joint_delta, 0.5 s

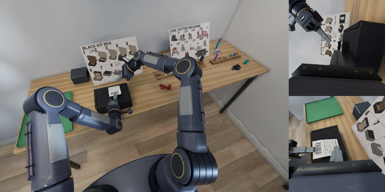R joints 15 62 31 58 -3 54 101, 669 -77 159, 17 69 -71, 97 -24 0, 0. L joints -10 72 14 109 5 -82 57, 575 -35 125, 97 -24 -9, -9 1 -100, 0. Torso joints 539. Base. Camera 45 -28 746, 58 -22 -78, -36 -93 0

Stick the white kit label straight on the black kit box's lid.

R489532490528500438494500 L505543488486480474510500 B500500500
